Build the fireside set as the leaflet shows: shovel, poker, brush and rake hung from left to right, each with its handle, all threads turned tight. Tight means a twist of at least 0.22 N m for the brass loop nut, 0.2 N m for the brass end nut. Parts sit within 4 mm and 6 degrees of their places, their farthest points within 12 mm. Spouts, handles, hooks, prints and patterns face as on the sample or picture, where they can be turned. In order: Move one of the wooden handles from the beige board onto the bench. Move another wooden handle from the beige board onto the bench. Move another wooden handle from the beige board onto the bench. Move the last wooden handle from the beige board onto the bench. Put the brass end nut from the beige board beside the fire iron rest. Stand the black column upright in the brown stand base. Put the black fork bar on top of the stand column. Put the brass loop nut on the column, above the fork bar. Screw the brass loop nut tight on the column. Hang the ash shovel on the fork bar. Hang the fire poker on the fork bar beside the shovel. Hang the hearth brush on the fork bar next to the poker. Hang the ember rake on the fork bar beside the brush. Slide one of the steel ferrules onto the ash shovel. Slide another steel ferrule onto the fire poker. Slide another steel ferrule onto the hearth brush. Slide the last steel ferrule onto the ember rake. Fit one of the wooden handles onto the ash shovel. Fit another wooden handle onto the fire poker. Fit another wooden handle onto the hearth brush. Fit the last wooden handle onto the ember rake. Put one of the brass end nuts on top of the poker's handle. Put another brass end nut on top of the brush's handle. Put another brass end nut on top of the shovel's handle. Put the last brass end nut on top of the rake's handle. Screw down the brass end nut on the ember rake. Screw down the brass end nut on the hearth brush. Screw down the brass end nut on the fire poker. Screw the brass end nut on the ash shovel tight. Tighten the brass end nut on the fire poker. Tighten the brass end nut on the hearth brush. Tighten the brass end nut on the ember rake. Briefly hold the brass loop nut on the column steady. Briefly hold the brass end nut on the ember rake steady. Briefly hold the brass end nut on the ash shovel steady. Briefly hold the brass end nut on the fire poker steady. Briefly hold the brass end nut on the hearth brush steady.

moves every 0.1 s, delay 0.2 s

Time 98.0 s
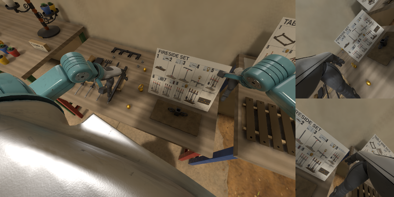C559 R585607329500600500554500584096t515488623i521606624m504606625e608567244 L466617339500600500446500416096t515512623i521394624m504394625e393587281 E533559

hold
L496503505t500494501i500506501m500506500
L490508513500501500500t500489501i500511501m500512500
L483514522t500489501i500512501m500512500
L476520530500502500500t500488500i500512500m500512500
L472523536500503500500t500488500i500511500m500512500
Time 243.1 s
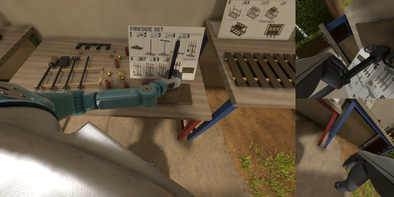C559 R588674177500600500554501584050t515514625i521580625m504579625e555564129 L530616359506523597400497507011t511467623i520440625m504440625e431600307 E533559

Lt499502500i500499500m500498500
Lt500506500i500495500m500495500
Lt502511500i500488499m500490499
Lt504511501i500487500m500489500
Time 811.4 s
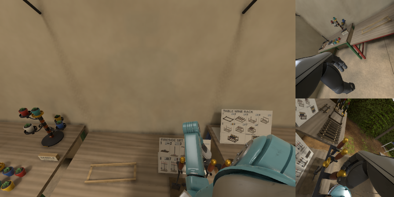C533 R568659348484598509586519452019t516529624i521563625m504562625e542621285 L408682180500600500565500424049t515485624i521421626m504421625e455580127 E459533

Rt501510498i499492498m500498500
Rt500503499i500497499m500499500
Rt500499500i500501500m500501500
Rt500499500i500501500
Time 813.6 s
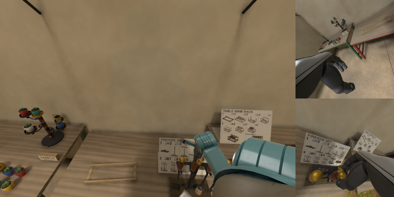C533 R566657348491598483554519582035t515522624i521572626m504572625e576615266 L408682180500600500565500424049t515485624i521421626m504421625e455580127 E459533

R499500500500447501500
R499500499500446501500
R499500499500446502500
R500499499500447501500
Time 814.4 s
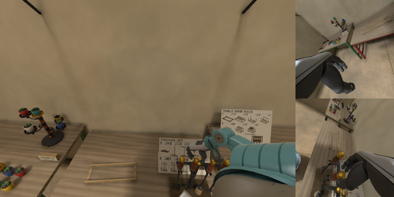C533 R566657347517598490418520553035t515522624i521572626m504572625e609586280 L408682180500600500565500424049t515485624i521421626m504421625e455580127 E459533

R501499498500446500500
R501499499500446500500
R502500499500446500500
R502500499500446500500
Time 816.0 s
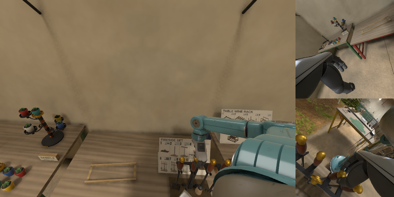C533 R567659347501598519493519402022t515526625i521564626m504562626e602574314 L408682180500600500565500424049t515485624i521421626m504421625e455580127 E459533

R500500500500503500500m500498499
R499500500500522500500m500497499
R498500499500542500500i500492498
R497500499500552500500
R497500500500554500500
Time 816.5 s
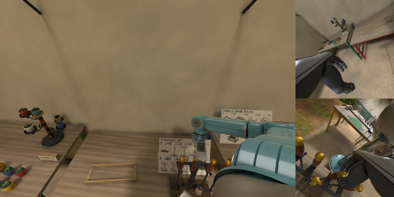C533 R567659347504598519480520404020t515528624i521563626m504563625e603574313 L408682180500600500565500424049t515485624i521421626m504421625e456580127 E459533

R498500501500554501500t502512497i499491497
R498500501500554501500m500496498
R498500502500554500500t502513497
R498500502500553500500i499491497
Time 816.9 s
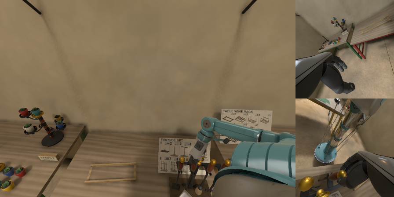C533 R567659347516598511419519445020t515528624i522563626m504563625e607578302 L408682180500600500565500424049t515485624i521421626m504421625e455580127 E459533

R499500502500553500500t503514496
R499500502500554500500
R499500502500554500500
R499500502500554501500
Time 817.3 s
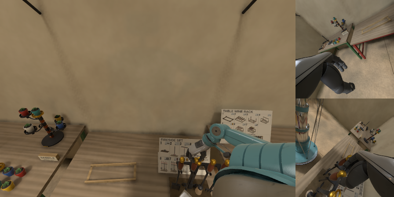C533 R566659347519598497404519519019t514528624i521562626m504562625e610582288 L408682180500600500565500424049t515485624i521421626m504421625e455580127 E459533

R500500502500554501500
R500500502500554500500e471539468
R500500502500555500500
R501500502500555500500
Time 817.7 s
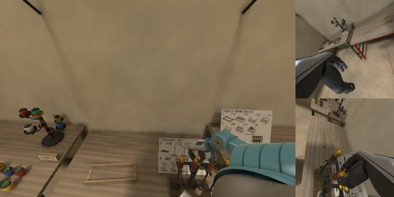C533 R566659348511598484445519582019t515528624i521562626m504562625e606591274 L408682180500600500565500424049t515485624i521421626m504421625e455580127 E459533

R501500501500554500500
R501500501499554500500
R501501500499554500500e457527507
R500501499499554500500e466518515
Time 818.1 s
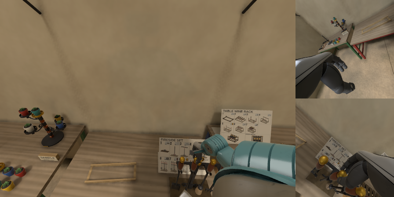C533 R567659348496598482520518596019t515528624i521563626m504562625e589607265 L408682180500600500565500424049t515485624i521421626m504421625e456580127 E459533

R501500499499554499500e473513521
R501500498499554499500e478510526
R500500498499554500500e473510527
R500500498499554500500
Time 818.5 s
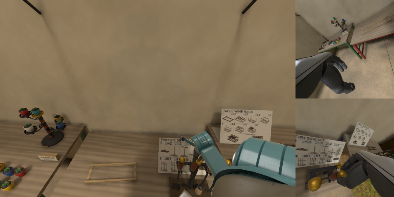C533 R567659348484598490582519553019t515528624i521563626m504562625e574616269 L408682180500600500565500424049t515485624i521421626m504421625e455580127 E459533

R500499499499554500500e439511527
R499500499499550500500e419507529
R497501498498532501500e439501521
R496500498498513500500
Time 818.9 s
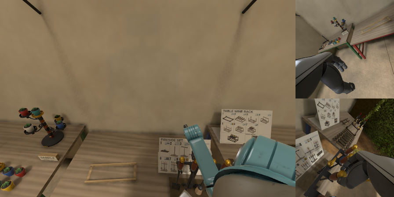C533 R568659348482598505596519479019t515528624i521563626m504562625e557621280 L408682180500600500565500424049t515485624i521421626m504421625e455580127 E459533

hold
R499500500
hold
hold
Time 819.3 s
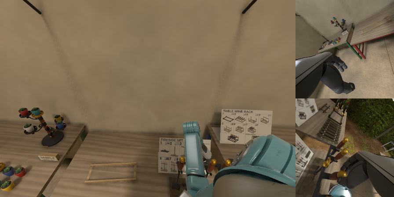C533 R568659348484598509585519452019t515528624i521563626m504562625e542621285 L408682180500600500565500424049t515485624i521421626m504421625e455580127 E459533

hold
R498500500
hold
hold
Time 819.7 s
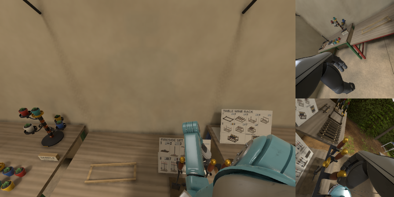C533 R568659348484598509586518452019t515528624i521563626m504562625e542621285 L408682180500600500565500424049t515485624i521421626m504421625e456580127 E459533

hold
Rt502508499i499494499m500498500
Rt500501500i500499500m500499500
Rt500499500i500501500m500501500
Rt500498500i500501500m500502500
Rt500498500i500502500
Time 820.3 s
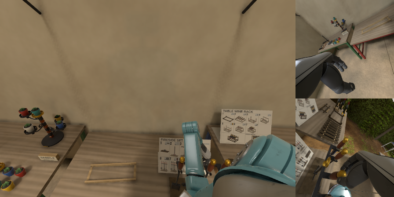C533 R567659348484598509586519452021t515527625i522564626m504563625e541621285 L408682180500600500565500424049t515485624i521421626m504421625e455580127 E459533

Rt500497500i500502500m500503500
Rt500495500i500508499m500507500
Rt500496500
Ri500504499
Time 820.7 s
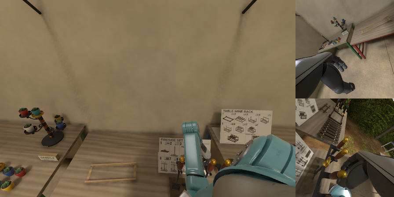C533 R567659348484598509586519452027t515525624i522567626m504566625e541621285 L408682180500600500565500424049t515485624i521421626m504421625e455580127 E459533

hold
R501498501500490500500
R501495502500469500500
R500493502500453500500
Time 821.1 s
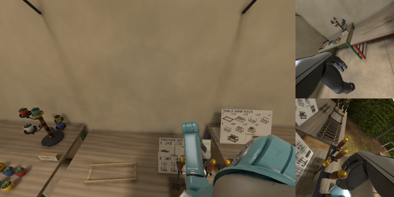C533 R567659348483598509586519453035t515522624i522572625m504572625e541621285 L408682180500600500565500424049t515485624i521421626m504421625e456580127 E459533

R499496501500447501500e538500470
R499499502500446501500e544496471
R498500502500446500500e552491474
R498500502500446500500
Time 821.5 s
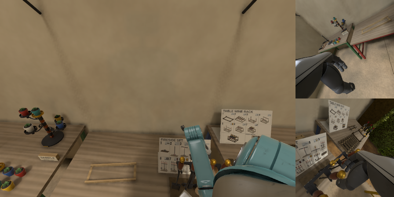C533 R567657348481598496597519517035t515522624i522572625m504572625e552622276 L408682180500600500565500424049t515485624i521421626m504421625e456580127 E459533

R498500501500446501500
R498500500500446502500e551476487
R498500500500446501500
R498500500500447501500
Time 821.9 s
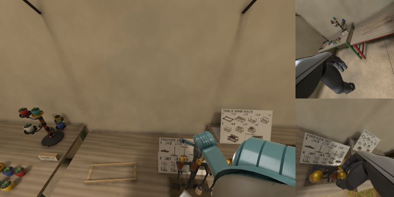C533 R566657348490598484556519581035t515522624i522572625m504572625e573616267 L408682180500600500565500424049t515485624i521421626m504421625e455580127 E459533

R498500500500447501500
R498499500500446501500
R499499499500446501500
R500500499500447501500
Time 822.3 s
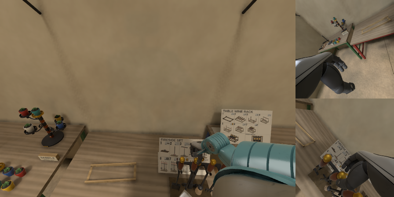C533 R566657348505598481482520596035t515522624i522572625m504572625e594604267 L408682180500600500565500424049t515485624i521421626m504421625e455580127 E459533

R500500499500447501500
R500499499500446501500e515472535
R500499499500446501500
R501500499500446501500
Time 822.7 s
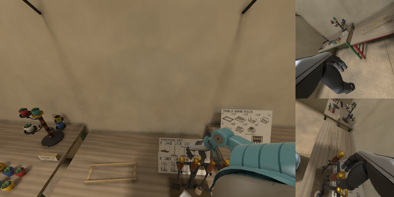C533 R566657347517598490419520555035t515522624i522572625m504572625e609587278 L408682180500600500565500424049t515485624i521421626m504421625e455580127 E459533

R501500499500446500500
R501500498500446500500
R501499498500446500500
R502499499500446500500
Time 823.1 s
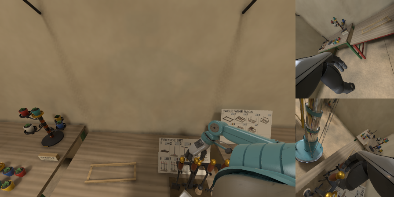C533 R566657347519598504404520480035t515522624i522572625m504572625e610580293 L408682180500600500565500424049t515485624i521421626m504421625e455580127 E459533

R503500500500446500500
R503502500500446500500
R503505500500446500500
R502506501500456500500t500506500i500496500m500495500
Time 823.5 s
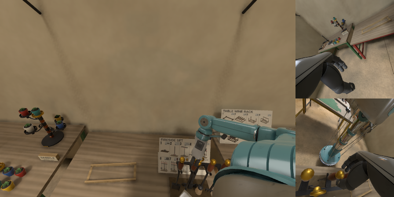C533 R567657347510598516447519418035t515522624i522572625m504572625e606575307 L408682180500600500565500424049t515485624i521421626m504421625e455580127 E459533

R501503501500477500500
R500501500t500506500m500495500
Rt500505500i500496501m500495500
Rt500504500m500495500
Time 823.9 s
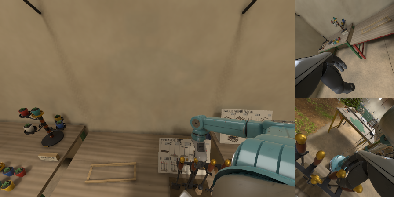C533 R567659347501598519493519402027t515526624i522569625m504567625e602574314 L408682180500600500565500424049t515485624i521421626m504421625e456580127 E459533

Rt500499500i500495500m500495500
Rt500502499i499498499m500499499
Rt501508498i499496499m501499499
Rt501514496i499494498m501498498
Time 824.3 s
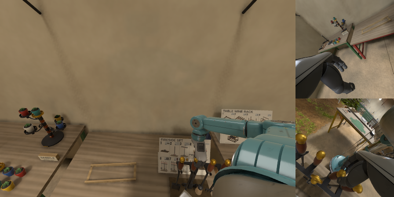C533 R567659347501598519493519402022t515527625i522565626m504563626e602574314 L408682180500600500565500424049t515485624i521421626m504421625e456580127 E459533

Rt501515496i500491498m500496499
R499500500500510500500t501513497
R498500499500530500500
R498500499500547500500
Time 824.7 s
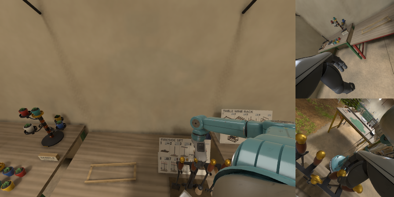C533 R567659347501598519491519402019t515530624i521566626m504563625e602574314 L408682180500600500565500424049t515485624i521421626m504421625e455580127 E459533

R498500500500553500500
R498500500500554500500
R497500500500554500500
R497501501500554501500
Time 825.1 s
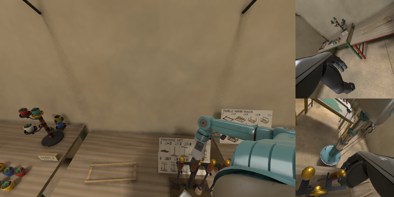C533 R566659347513598514433520429019t514530624i522565626m504563625e605575308 L408682180500600500565500424049t515485624i521421626m504421625e455580127 E459533

R498500502500554501500
R498500502500554500500
R498501502500554500500
R498501502500554500500t503513496
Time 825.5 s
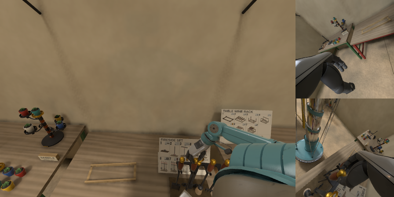C533 R566659347519598501402519498019t514530624i522565626m504563625e609580294 L408682180500600500565500424049t515485624i521421626m504421625e455580127 E459533

R499501502500553500500
R499500502500553500500
R499500502501554500500e476537465
R500501503501554500500
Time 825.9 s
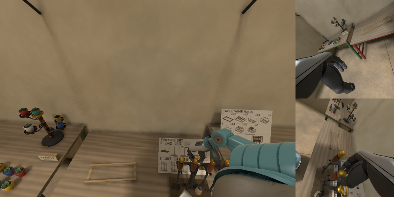C533 R566659348514598486429520568019t514530624i522565626m504563625e610585281 L408682180500600500565500424049t515485624i521421626m504421625e455580127 E459533

R500500502501554500500
R500500502500554500500
R500501501500555500500t504513496i499492497
R501501501500554499500
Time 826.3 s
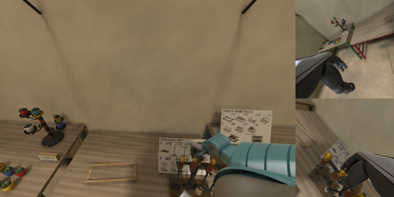C533 R566659348500598481499519598019t514530624i522565626m504563625e598601267 L408682180500600500565500424049t515485624i521421626m504421625e455580127 E459533

R501500500499554499500e457525509
R500500500499554500500e472516519
R500500500499554499500e475512523
R500500499499554499500e475510526
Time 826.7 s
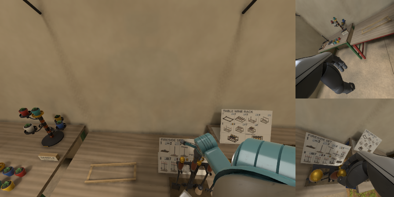C533 R567659348486598487569519570019t515530624i522565625m504563625e578614266 L408682180500600500565500424049t515485624i521421626m504421625e456580127 E459533

R500500499499554500500e469510526
R500500499500554500500
R500499500500553499500e428511527
R498499499499544499500e420505526
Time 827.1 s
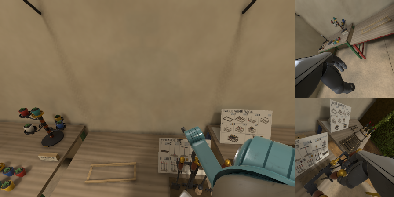C533 R567659348480598501598520500019t515530624i522565625m504563625e567618276 L408682180500600500565500424049t515485624i521421626m504421625e455580127 E459533

R496500498498524500500
R497500499
hold
hold
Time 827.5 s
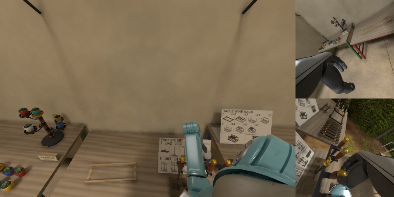C533 R568659348483598509586519452019t515530624i522565625m504563625e543621284 L408682180500600500565500424049t515485624i521421626m504421625e456580127 E459533

hold
Rt502507499i499495499m500498499
Rt500501500i500499500m500499500
Rt500499500i500501500m500501500
